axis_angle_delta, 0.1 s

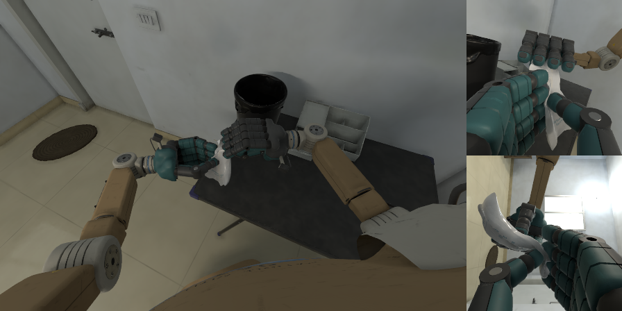R 468 -161 988, 25 97 0, 1 0 100, 0, tips 0 -14 179, 43 6 185, 14 6 185, -14 6 185, -43 6 185. L 475 -93 935, -24 -97 1, -94 24 23, 0, tips 0 18 180, 43 -4 184, 14 -4 184, -14 -4 184, -43 -4 184. Camera 88 -28 1488, 55 -20 -81, -35 -94 0

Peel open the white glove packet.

right position: 0.0 -0.1 0.0; gripper: 0.1; thumb: 0.0 2.5 -1.3; index: 0.0 -1.5 -0.7; middle: 0.0 -1.5 -0.7; ring: 0.0 -1.5 -0.7; little: 0.0 -1.5 -0.7
left position: 0.0 0.6 0.1; rotation: -0.27 0.76 -0.58 0.1; thumb: 0.0 -2.7 -1.4; index: 0.0 1.1 -0.5; middle: 0.0 1.1 -0.5; ring: 0.0 1.1 -0.5; little: 0.0 1.1 -0.5
